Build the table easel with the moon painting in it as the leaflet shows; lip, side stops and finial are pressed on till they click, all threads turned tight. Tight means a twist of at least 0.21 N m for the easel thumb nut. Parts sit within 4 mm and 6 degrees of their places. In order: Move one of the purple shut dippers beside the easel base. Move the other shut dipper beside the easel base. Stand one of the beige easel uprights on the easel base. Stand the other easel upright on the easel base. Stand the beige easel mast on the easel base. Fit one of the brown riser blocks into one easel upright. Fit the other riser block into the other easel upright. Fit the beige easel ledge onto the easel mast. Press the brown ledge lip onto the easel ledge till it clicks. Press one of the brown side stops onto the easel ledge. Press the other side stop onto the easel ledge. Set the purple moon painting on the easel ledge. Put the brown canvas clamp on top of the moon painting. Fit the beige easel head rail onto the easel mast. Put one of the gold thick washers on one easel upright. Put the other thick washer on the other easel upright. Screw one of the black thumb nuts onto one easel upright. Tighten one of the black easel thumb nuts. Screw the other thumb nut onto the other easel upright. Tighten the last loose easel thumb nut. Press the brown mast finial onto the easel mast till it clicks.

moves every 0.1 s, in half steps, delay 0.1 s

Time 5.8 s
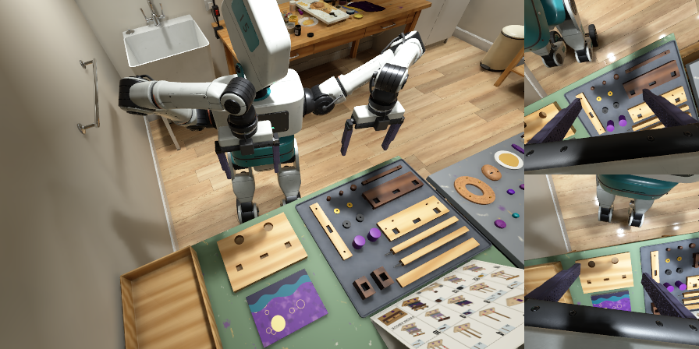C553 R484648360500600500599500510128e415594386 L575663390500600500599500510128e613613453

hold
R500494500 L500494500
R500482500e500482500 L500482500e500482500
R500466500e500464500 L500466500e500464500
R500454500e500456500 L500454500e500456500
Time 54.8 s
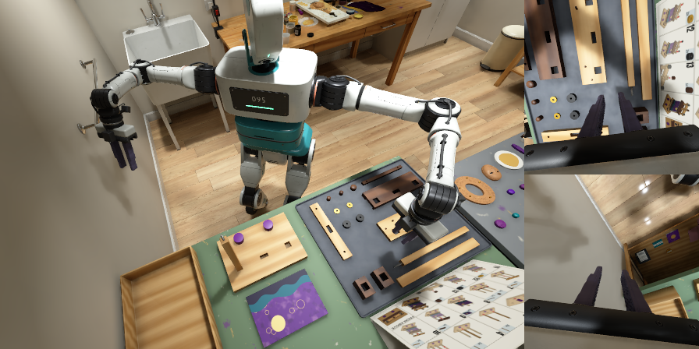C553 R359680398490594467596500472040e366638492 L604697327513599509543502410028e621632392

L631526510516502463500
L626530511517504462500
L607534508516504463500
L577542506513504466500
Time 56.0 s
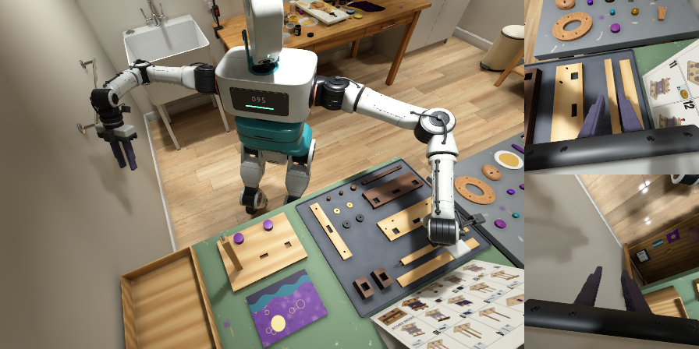C553 R359680398490594467596500472040e366638492 L641713330552582523540500408028e617636385

L500522500
L500536497
L501542498
L500534500
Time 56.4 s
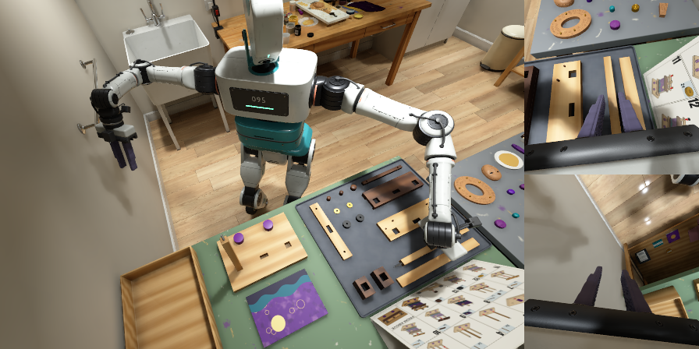C553 R359680398490594467596500472040e366638492 L641719329553582523540500408028e615638383

L499522502
L498516499
L500510500
L500504500
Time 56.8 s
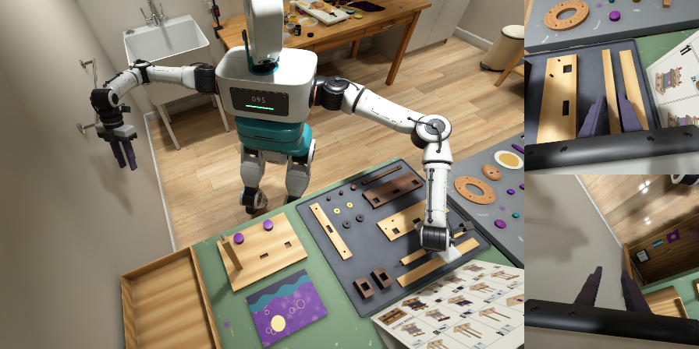C553 R359680398490594467596500472040e366638492 L640724329553582523540500408028e615639382

hold
hold
L500500500500500500482
hold
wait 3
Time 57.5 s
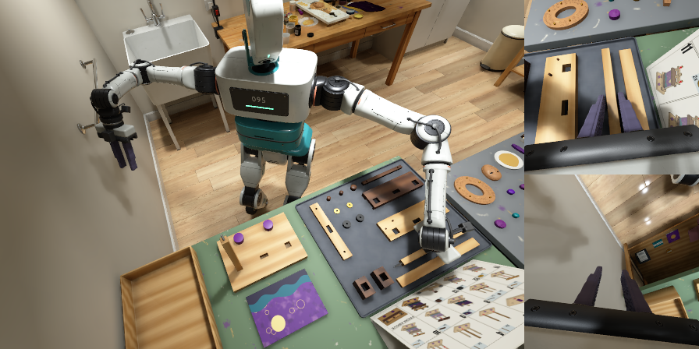C553 R359680398490594467596500472040e366638492 L640724330553582523540500408020e615639382

hold
L500492500
L500474500
L493454499499500504500
L480440499498500509500e517476520
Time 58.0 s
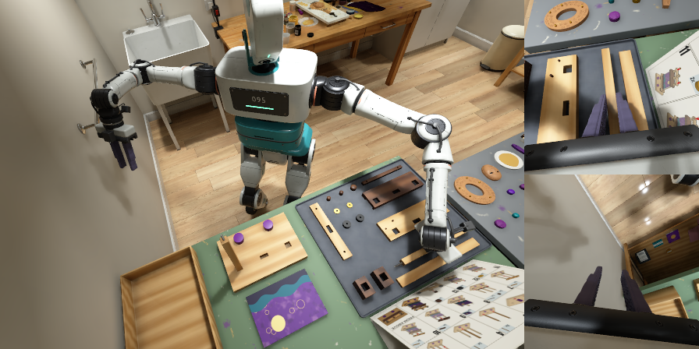C553 R359680398490594467596500472040e366638492 L640720330552582523540500408019e616637384

L456434499493500518500e518476528
L430434498488500526500e521480534
L413438499487500531500
L403444499485498532500
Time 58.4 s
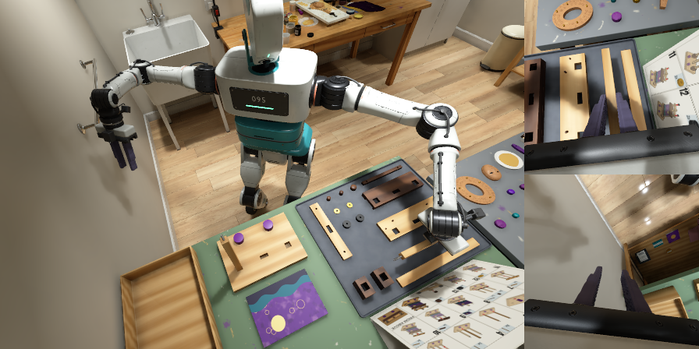C553 R359680398490594467596500472040e366638492 L631708329542589517540500408019e620633389

L396450498484498534500
L392456499486498535500
L389460500486498535500
L388462498483498535500
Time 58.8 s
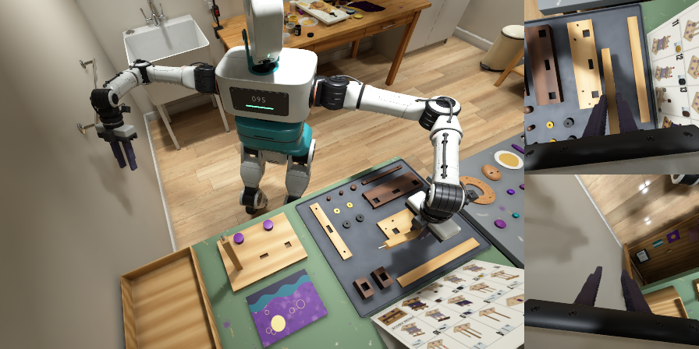C553 R359680398490594467596500472040e366638492 L606695330515599505541499409019e624632396

L386464497483498535500
L385466498486498535500
L382470499486498535500
L382472499483498535500
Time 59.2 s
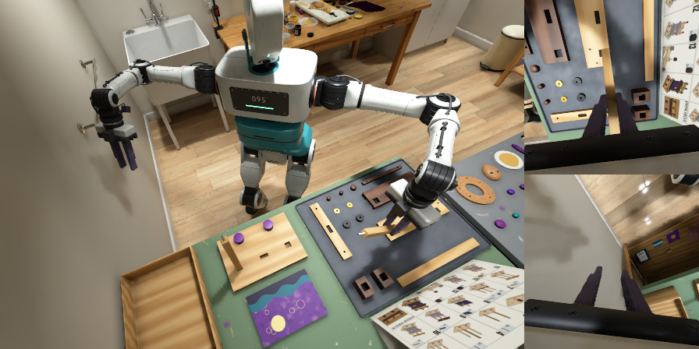C553 R359680398490594467596500472040e366638492 L581687330489599493542498409019e625633399

L382474499483498535500
L382476499484500537500
L381480497484500537500
L381484497483500535500
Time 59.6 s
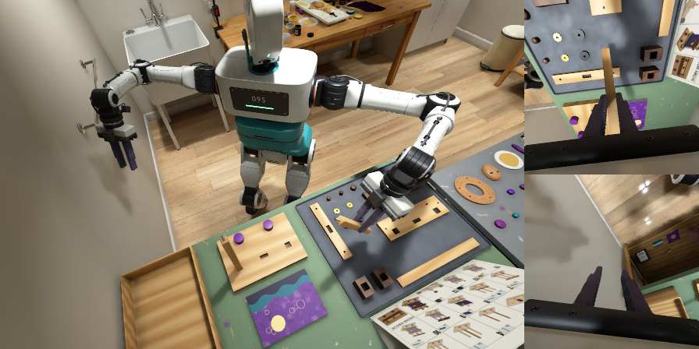C553 R359680398490594467596500472040e366638492 L555682330464591481543498410019e626633400

L381486500483500535500
L384490500484502537500
L384498500484502537500
Re498500499 L387506500484504537500e490498478
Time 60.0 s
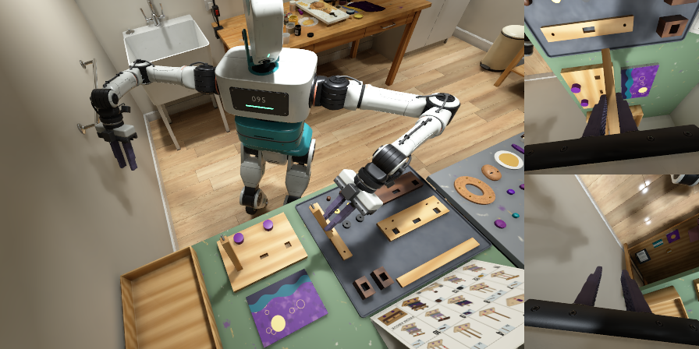C553 R359680398490594467596500472040e366638492 L529679330442576471543499410019e625634399

L401516502487504531500e487500475
L425524501489504525500e485506474
L452534501494504516500e489508480
L479538500498502509500e492506485
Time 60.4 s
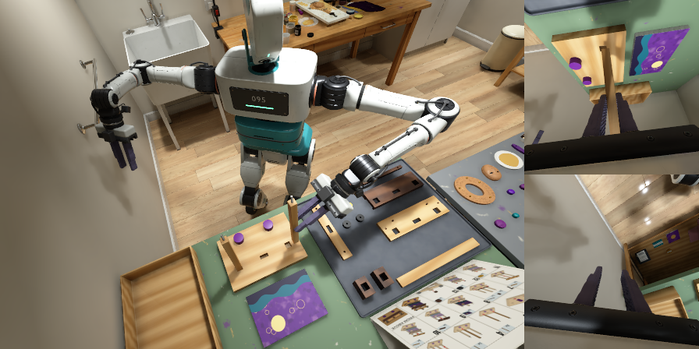C553 R359680398490594467596500472040e366639492 L510683331426559468540500408019e622635393

L494530500e497504492
L500514500
hold
hold
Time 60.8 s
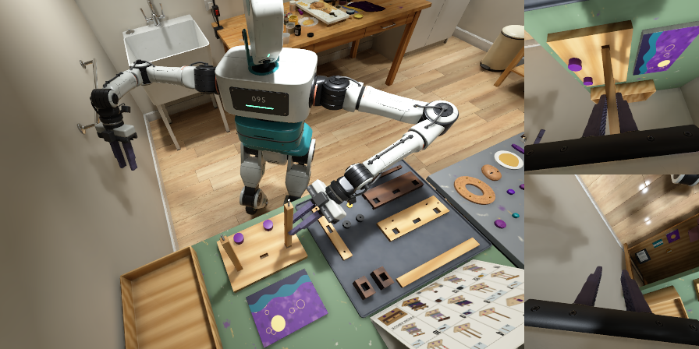C553 R359680398490594467596500472040e366638492 L509688331425558468540500408019e622635392

hold
L498502499
L498506499
L500508500
L500510500
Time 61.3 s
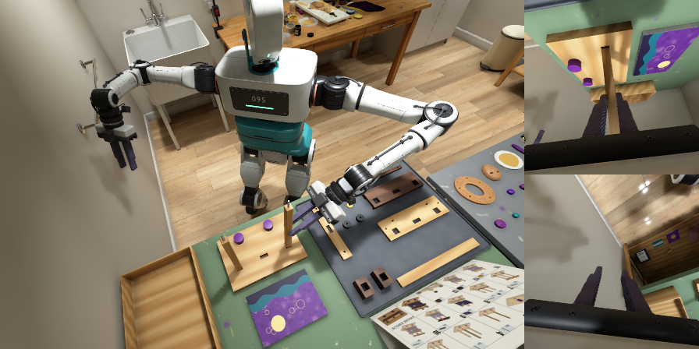C553 R359680398490594467596500472040e366638492 L508689331425558468540500408019e622635392

L500510500
L500512500
L502512501
L502510501
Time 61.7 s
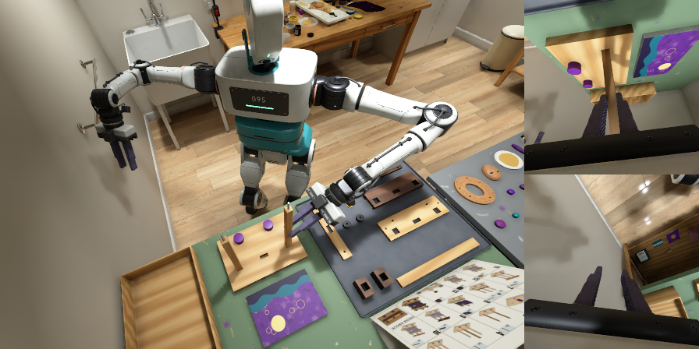C553 R359680398490594467596500472040e366638492 L508692331425558468540501408019e621636392

L500510500
L500510500498500499500
L500510500
L500510500
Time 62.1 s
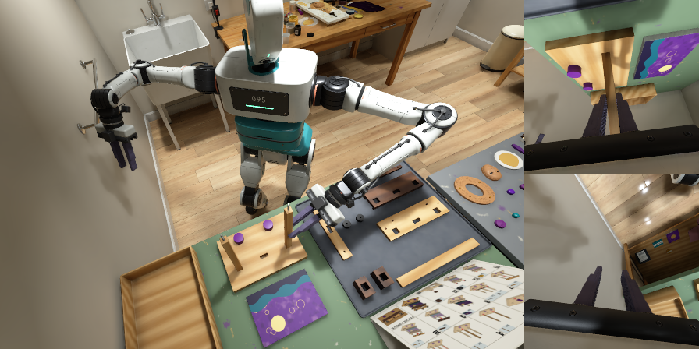C553 R359680398490594467596500472040e366638492 L508694331425558467540500408019e621636391

L500512500
L500508500
hold
hold
L501504498500500500510
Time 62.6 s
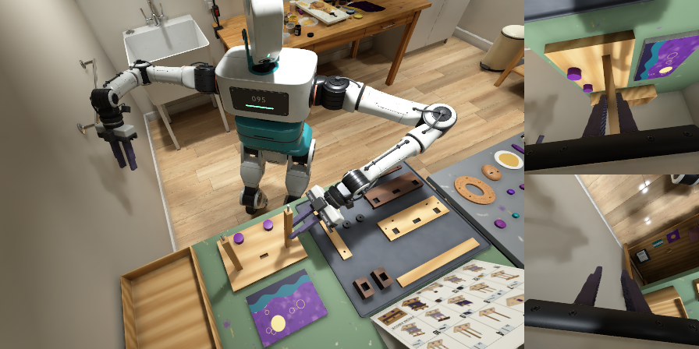C553 R359680398490594467596500472040e366638492 L508695331425557467540500408019e621636391

L501504498500500500509
hold
hold
hold
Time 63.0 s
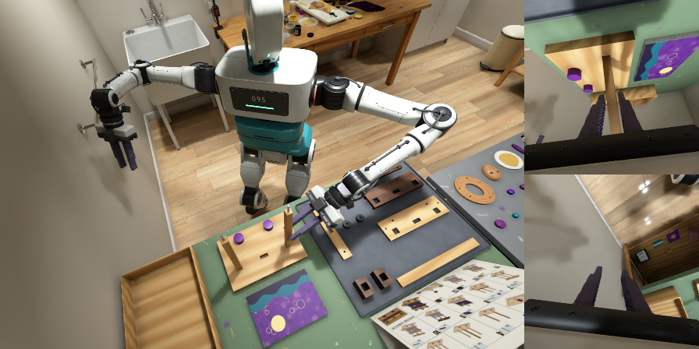C553 R359680398490594467596500472040e366638492 L509696331425558467540500408028e621637391

hold
L505494504
L516484509
L534474513
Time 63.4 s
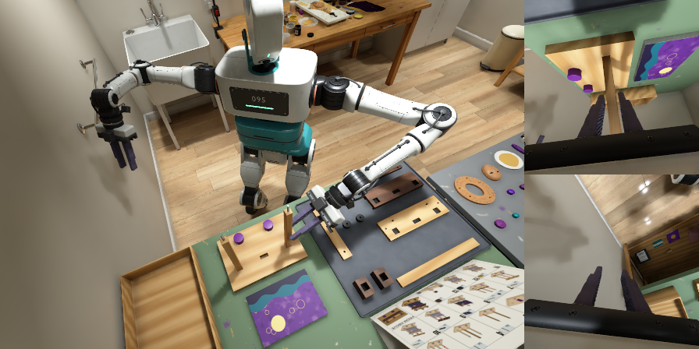C553 R359680398490594467596500472040e366638492 L510694332425558467540500408028e622636393

L550464519501500498500
L569466518505500494500
L586478508509500489500
L599492496509500487500
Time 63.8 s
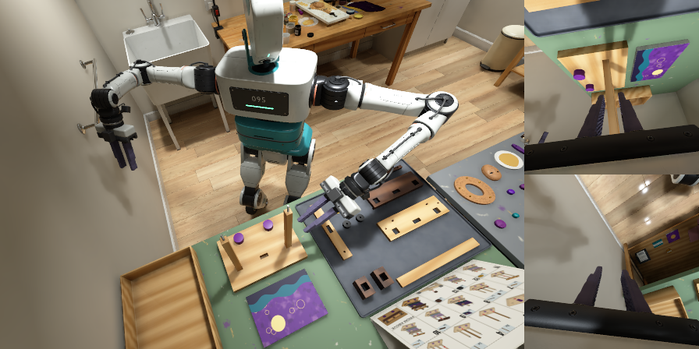C553 R359680398490594467596500472040e366638492 L525688335428562469541501409028e628636407

L611502485509500487500
L616508476508500488500
L617512472506502490500e503506521
L616516470506502490507e501508511
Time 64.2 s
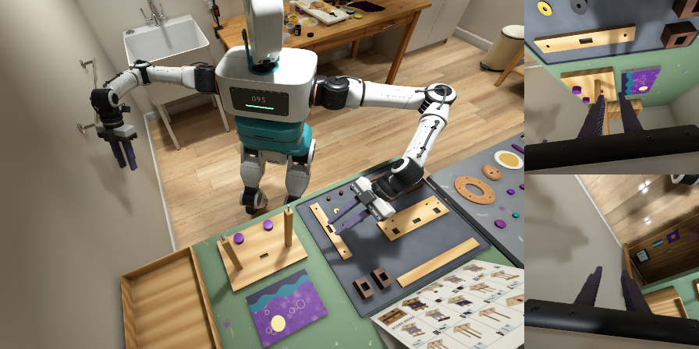C553 R359680398490594467596500472040e366639492 L550689330434570473540502408028e630636414

L615516468504502490500e499504502
L615518468504500490500e498500490
L615522468504500490500
L614524466505500488500
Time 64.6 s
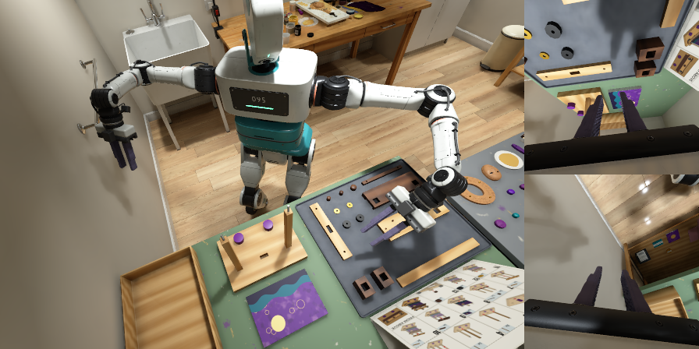C553 R359680398490594467596500472040e366639492 L576693322438575475539502408035e630637413

L612526465505502488500
L612528462503502487500
L612530462503500487500
L607534465505498485500
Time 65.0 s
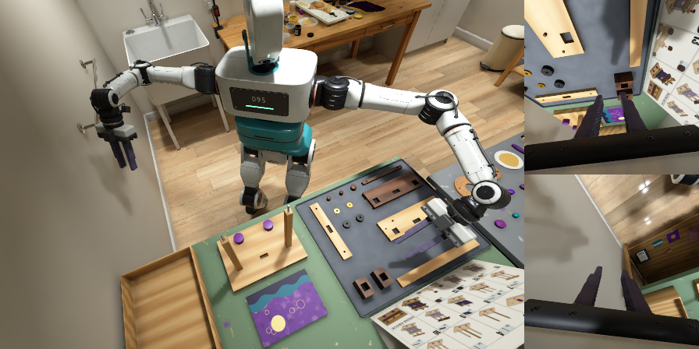C553 R359680398490594467596500472040e366639492 L601698314444580479538502408035e626636402

L598540469504498483500
L582544473504498483500e470500437
L557548480504498483500e472502450
L532548488505498485500e479506469
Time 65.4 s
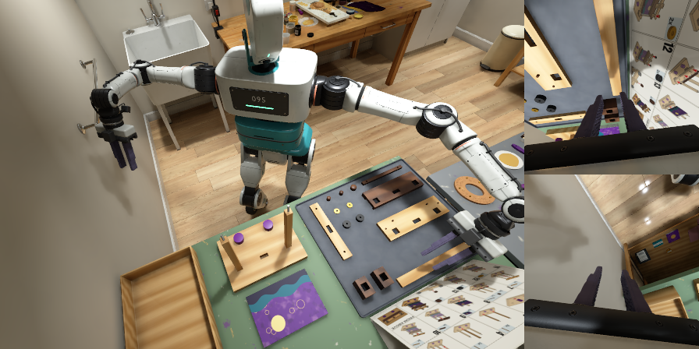C553 R359680398490594467596500472040e366638492 L618707308453586481539501408035e620636389

L514544496
L504528498
L501514498
hold
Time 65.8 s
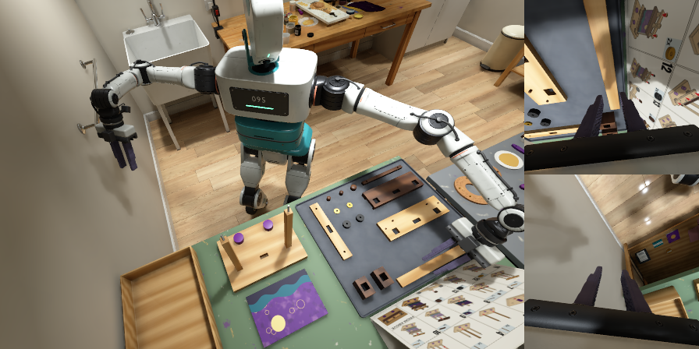C553 R359680398490594467596500472040e366638492 L620714308456588482540501408035e618638386

hold
hold
L500510500
L500522500498498499500
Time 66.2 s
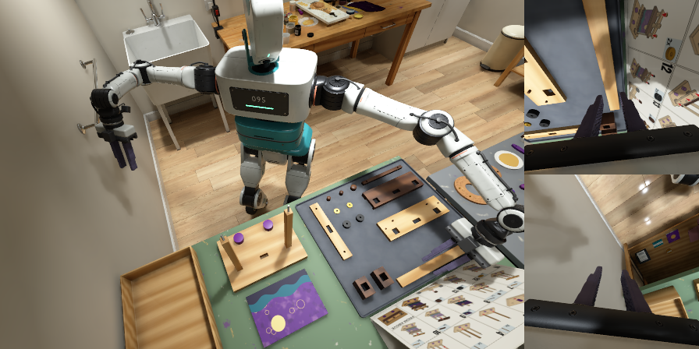C553 R359680398490594467596500472040e366638492 L620715308456588482540501408035e618638386

L500534500
L499542502
L498536499
L498524499
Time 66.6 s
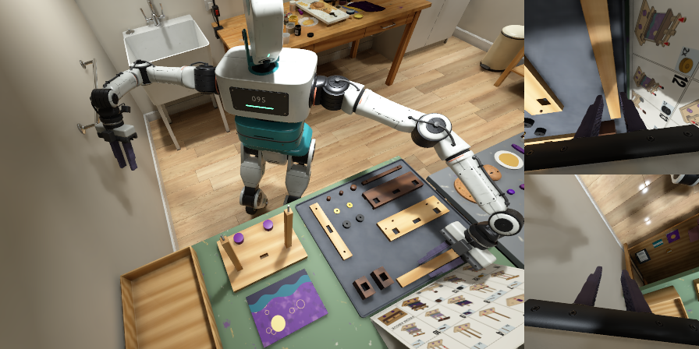C553 R359680398490594467596500472040e366638492 L620723308457588481540500408035e617641385

L500514500
L500508500
hold
hold
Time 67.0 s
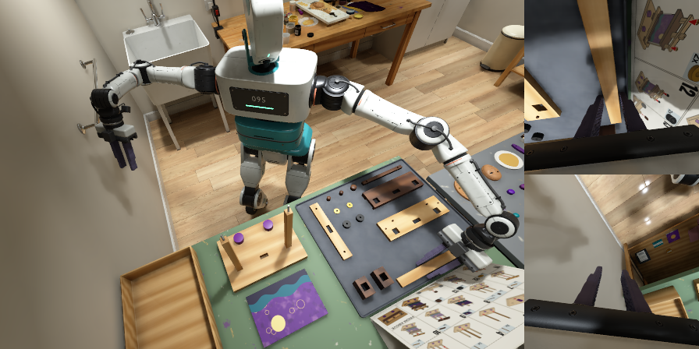C553 R359680398490594467596500472040e366638492 L620725308457588481540500409035e616642384

hold
L502500501501500498485
hold
L500500500
hold
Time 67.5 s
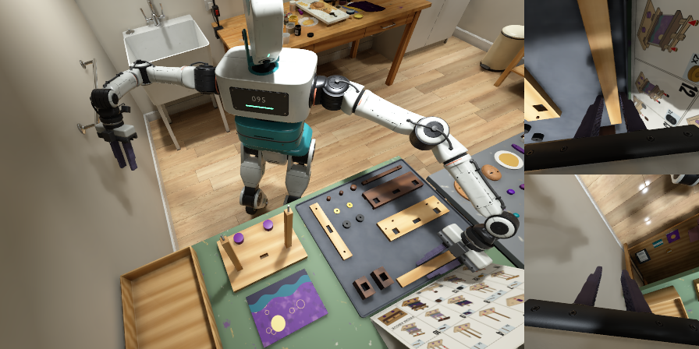C553 R359680398490594467596500472040e366638492 L620725308458589481540500409029e616642384

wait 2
L500492500
L498476499
L494454500498502499500
L485432503501508493500
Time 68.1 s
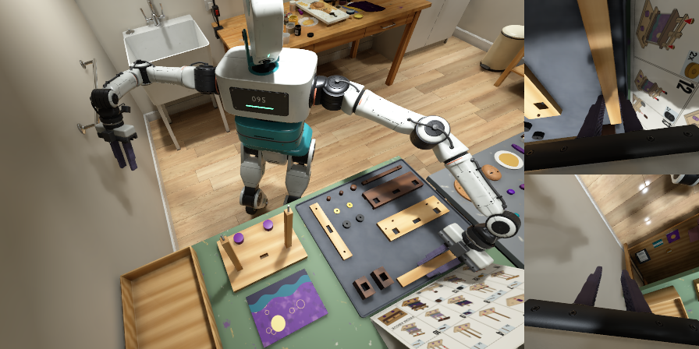C553 R359680398490594467596500472040e366638492 L620721308458589481540500408029e618640387

L469418505502516486500
L455414509503522481500
L448416511501524477500
L446420514501524474500
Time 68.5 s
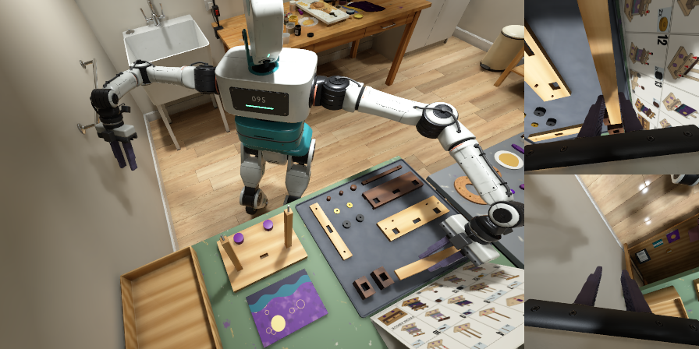C553 R359680398490594467596500472040e366638492 L613706309465593486530497405029e621634391

L442426518501526474500e502480507
L436430522500526476500e499480504
L431436525497526476500e500486503
L427440529496528478500e497486497
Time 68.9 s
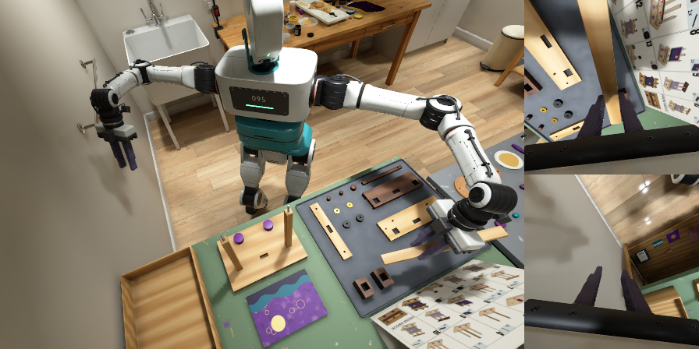C553 R359680398490594467596500472040e366639492 L599687314484598490508491401029e623630394

L424446532496526478500
L422452535493526478500
L419458536490526478500
L415466537490526478500
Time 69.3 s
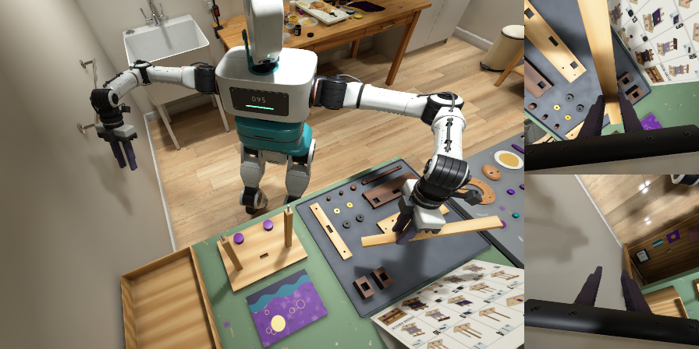C553 R359680398490594467596500472040e366639492 L582675321500599485486485402029e621627392

L413472539490524478500
L413476539489524480500
L411482539487524481500e466462463
L409486538486522480500
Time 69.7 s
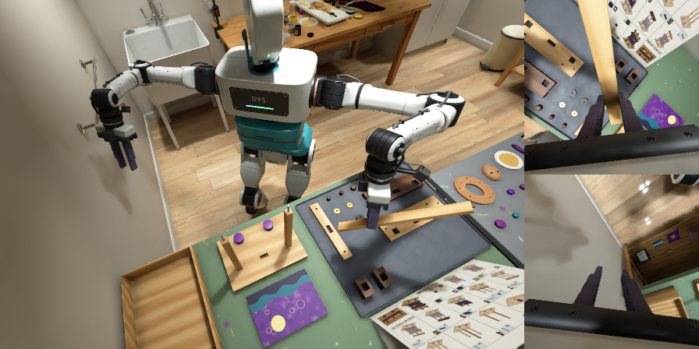C553 R359680398490594467596500472040e366639492 L563669330513596474465480409029e616620385

L408492536486522480500
L406498535486522480500
L407502534484522478500
L404508531484520478500e389440441
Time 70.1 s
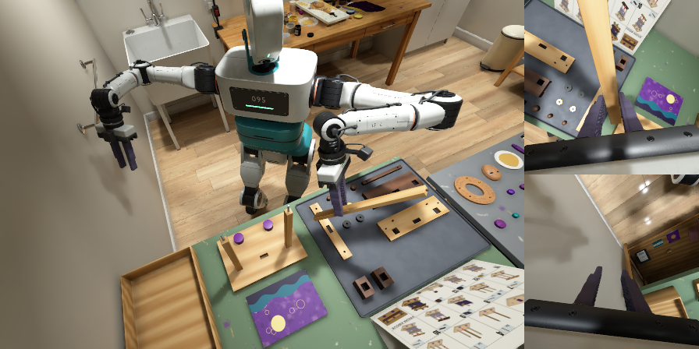C553 R359680398490594467596500472040e366638492 L543668339522588459447476419029e599611372

L404512528483520477500e368418457
L405516524483520477500e350424468
L406522517483520477500e340444480
L406526508484520476500e335464492
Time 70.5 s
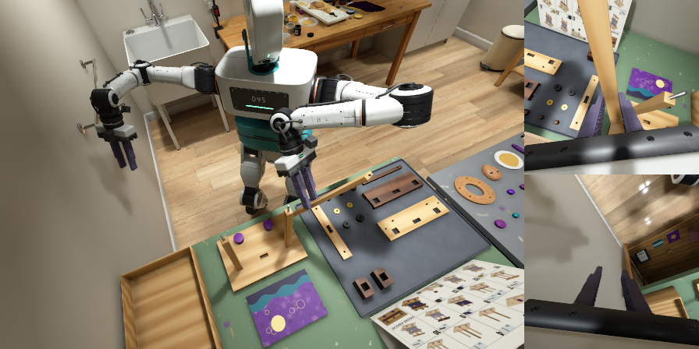C553 R359680398490594467596500472040e366638492 L522671345530577443431477431029e566595365

L408530500484520476500e343492499
L410536491484520476500e354520501
L415540476485520474500e371536505
L419544462488520474500e389544510
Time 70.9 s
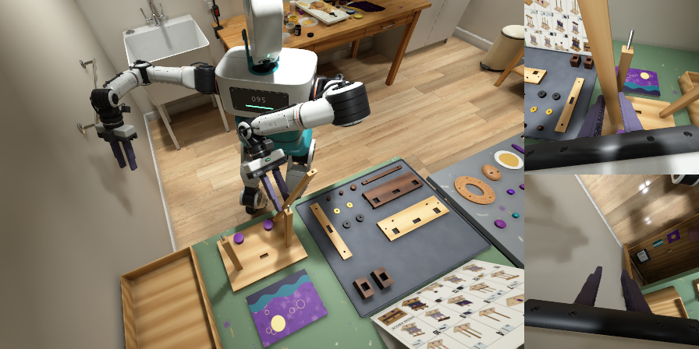C553 R359680398490594467596500472040e366639492 L502678344535562430418484445029e533598366

L427546450490520475500
L437546438491518477500
L458542435496514480500e464554496
L484536436498510487500
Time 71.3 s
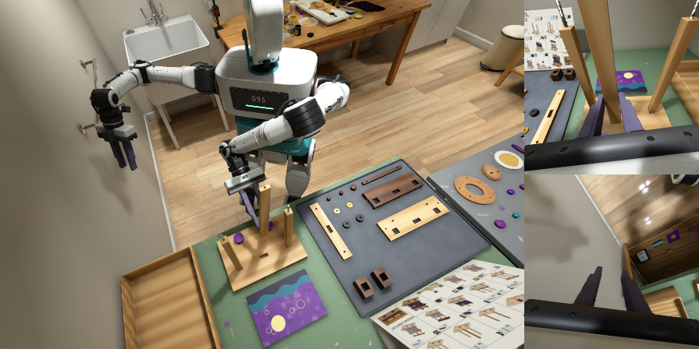C553 R359680398490594467596500472040e366639492 L486688333536549421410497456029e517609368

L504528443
L512518455500504500500
L511510472
L506504490
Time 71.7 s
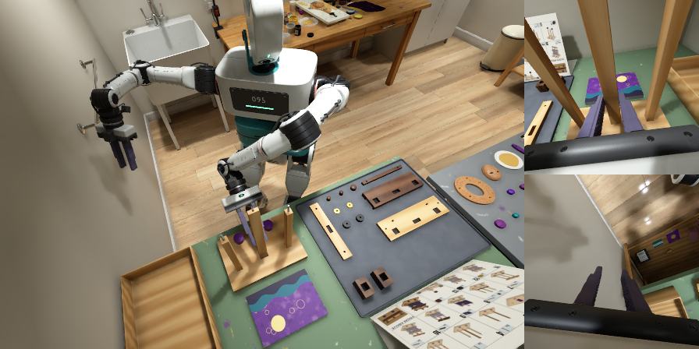C553 R359680398490594467596500472040e366639492 L486694322535547419408500460029e519613366

hold
hold
hold
L500502503498498499500
L498504506497498497500
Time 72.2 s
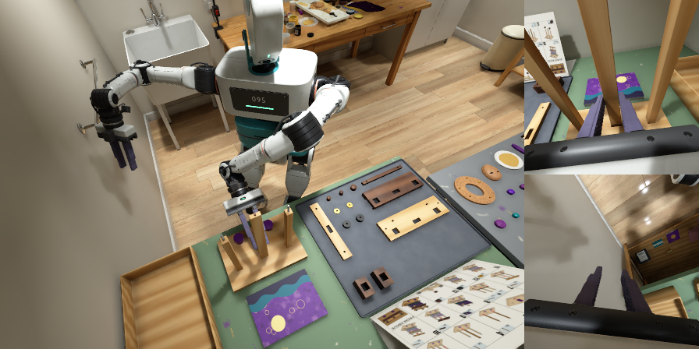C553 R359680398490594467596500472040e366639492 L487694321535547419408499460029e519613365

L498506506497500497500
L499508504
L502510501
L500510500
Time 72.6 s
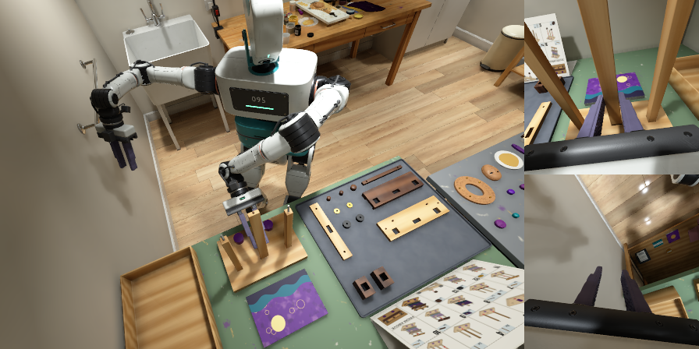C553 R359680398490594467596500472040e366639492 L487695322536545418408500460029e517615366

L500512500
L501514498
L500512500e502516494
L500510500e505520491
